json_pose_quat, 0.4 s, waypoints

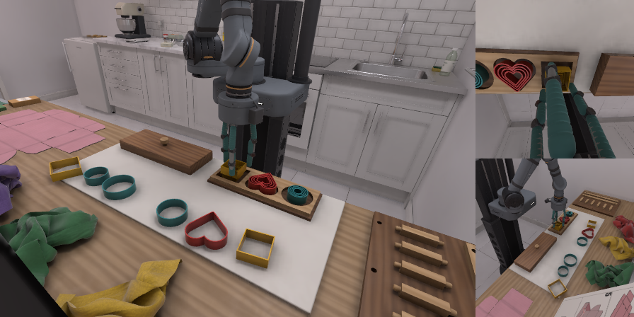R 353 140 58, -1 0 -100, 71 -70 -1, 64. Camera 901 440 437, -76 -41 -50, -49 87 4
{"arm": {"position": [0.353, 0.140, 0.058], "rotation": [0.003, -0.922, -0.386, 0.003], "gripper": 0.064}}

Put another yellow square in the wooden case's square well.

{"arm": {"position": [0.353, 0.140, 0.048], "rotation": [0.004, -0.923, -0.386, 0.003], "gripper": 0.060}}
